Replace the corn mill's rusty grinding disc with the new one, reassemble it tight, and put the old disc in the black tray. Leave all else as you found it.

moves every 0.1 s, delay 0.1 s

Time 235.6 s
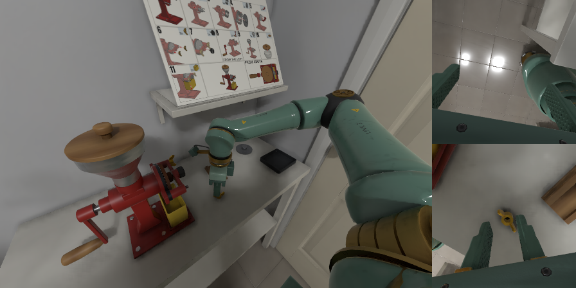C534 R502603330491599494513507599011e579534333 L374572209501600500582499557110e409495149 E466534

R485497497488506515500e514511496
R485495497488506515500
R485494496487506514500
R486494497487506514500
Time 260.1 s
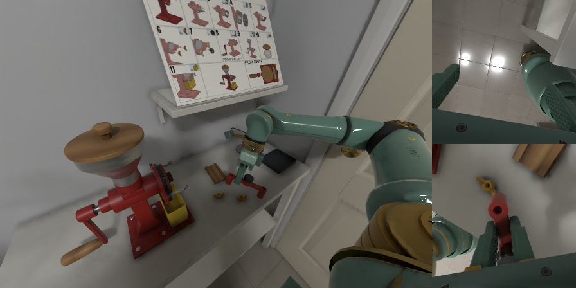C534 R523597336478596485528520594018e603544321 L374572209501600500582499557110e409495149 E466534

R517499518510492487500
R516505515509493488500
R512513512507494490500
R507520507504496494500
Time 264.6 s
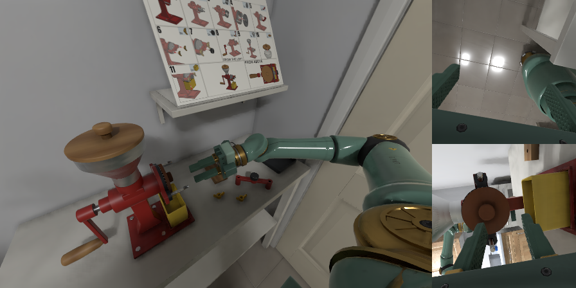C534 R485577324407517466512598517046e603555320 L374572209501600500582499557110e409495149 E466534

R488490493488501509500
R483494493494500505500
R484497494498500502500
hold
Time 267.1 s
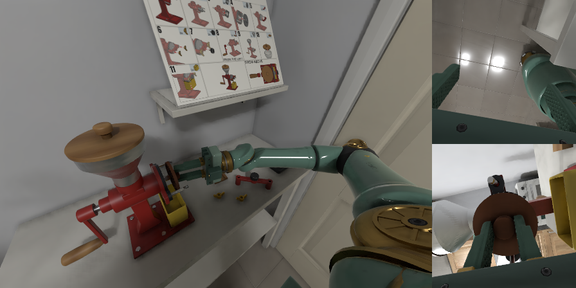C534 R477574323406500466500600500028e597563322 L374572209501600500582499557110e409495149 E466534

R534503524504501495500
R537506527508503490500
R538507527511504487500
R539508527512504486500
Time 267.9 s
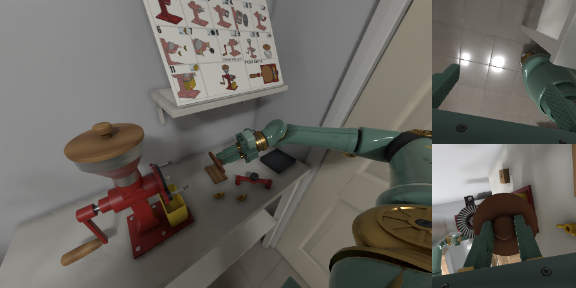C534 R507580344410538478533591525028e611548312 L374572209501600500582499557110e409495149 E466534

R539510524511502485500
R539510525512502484500
R538511524512501484500
R538511523511501484500
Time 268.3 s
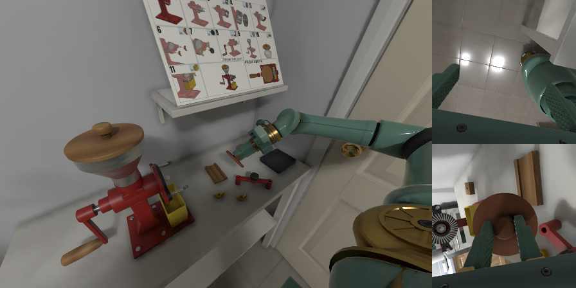C534 R523585354421561489553576538028e615543308 L374572209501600500582499557110e409495149 E466534

R539510522510501483500
R540509521510500483500
R540509521510499483500
R539509521510499483500
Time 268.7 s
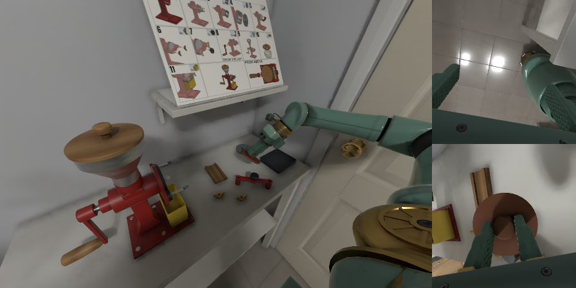C534 R542590365441581501571551549028e617541306 L374572209501600500582499557110e409495149 E466534

R540508521510499483500
R541507520510500482500
R541505519509499482500
R541504519508499482500
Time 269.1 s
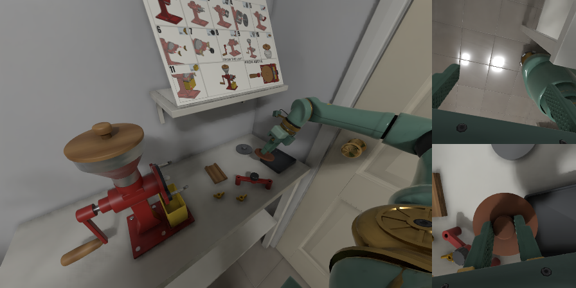C534 R557594372461591511579527554028e617540305 L374572209501600500582499557110e409495149 E466534

R541505519508499483500
R538507517507499484500e501503500
R525512511505499489500
R510516505
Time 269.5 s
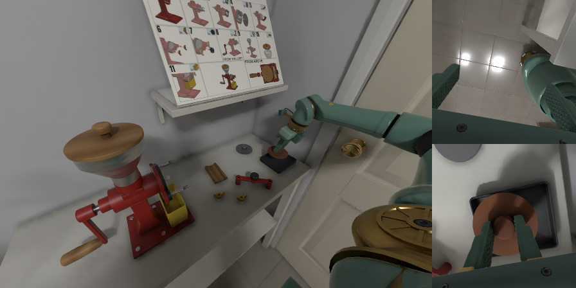C534 R573597380484596521582501557028e617540305 L374571209501600500582499557110e409495149 E466534

R503512501
hold
hold
hold
hold
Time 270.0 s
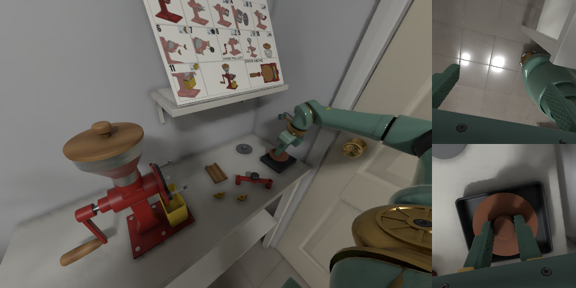C534 R574601380485597521582500557028e617540305 L374571209501600500582499557110e409495149 E466534

hold
hold
R500497499
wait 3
R500505496
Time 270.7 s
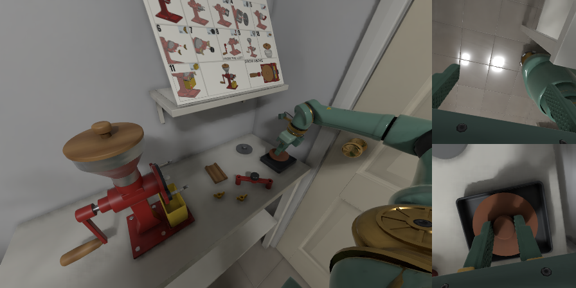C534 R574601380485597521582500557028e617540305 L374571209501600500582499557110e409495149 E466534

R500512493
R500515494
R500514497
R500511499
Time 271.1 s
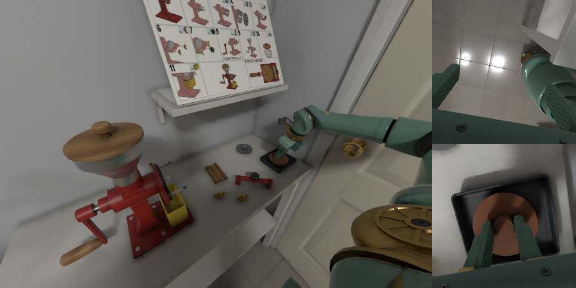C534 R574607378485597521582500557028e618540305 L374571209501600500582499557110e409495149 E466534

R500507499
R500502499
R500502499500500499500
hold
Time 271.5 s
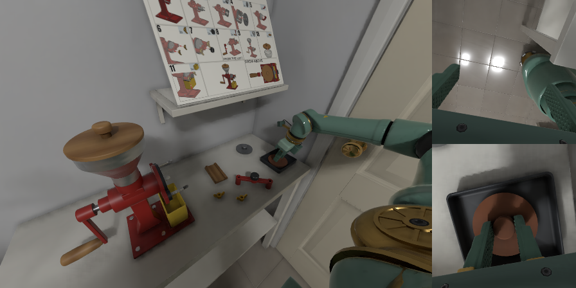C534 R574608379484596521582501557028e617540305 L374571209501600500582499557110e409495149 E466534

hold
R500501499500500499518
hold
hold
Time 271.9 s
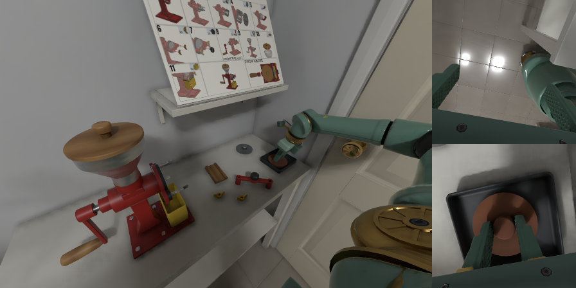C534 R574609378485597521582500557046e617540305 L375571209501600500582499557110e409495149 E466534

hold
R500498500
R500489500
R498480501
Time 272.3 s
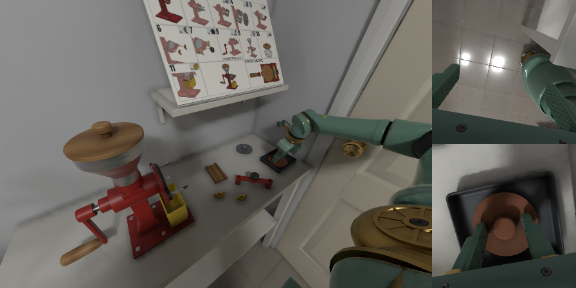C534 R574607378486597521582500557046e617540305 L375571209501600500582499557110e409495149 E466534

R489476506503503501500
R478478512506507503504
R466486519509510504500
R459495523511512504500
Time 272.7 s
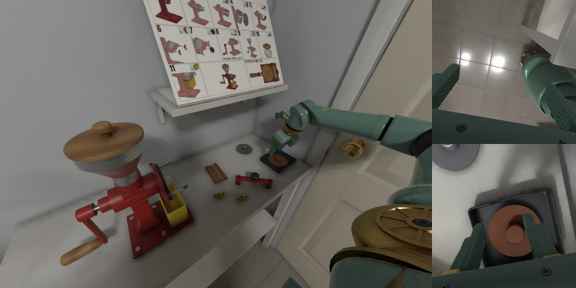C534 R565599383485594530587498550050e615542308 L374571209501600500582499557110e409495149 E466534

R456499525512513505500
R455499524513513506500e480515521
R457499524513512506500e478515520
R461500523512510506500e477516519
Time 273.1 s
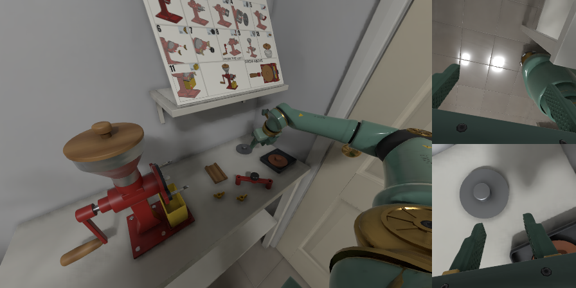C534 R547599394485586549595498532050e607550317 L374572209501600500582500557110e409495149 E466534

R474508518507506504500
R487512513503503502500
R497509507
hold
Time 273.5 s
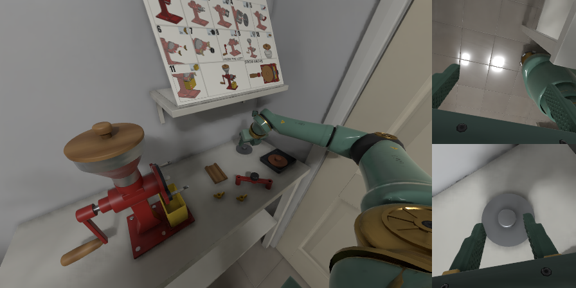C534 R539602400485582555597500526050e601554321 L374572209501600500582499557110e409495149 E466534

R501500500
hold
R500501501
R500506503
R501511505
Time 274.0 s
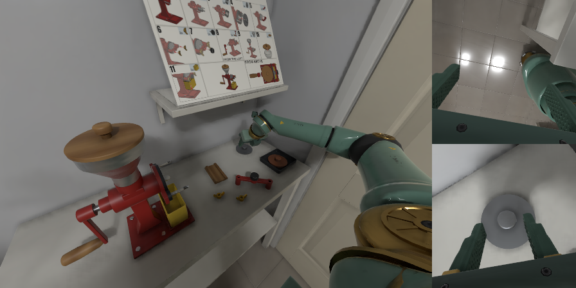C534 R539603400485582555597500526050e600555321 L374572209501600500582499557110e409495149 E466534

R500513506
R499512507
R499508505
R500503502
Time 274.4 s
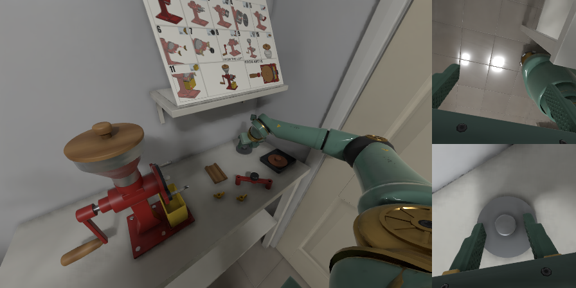C534 R539608403485582555597500526050e598557322 L374572209501600500582499557110e409495149 E466534

R500500500
hold
R500500500501500500460
R500500500500500500460
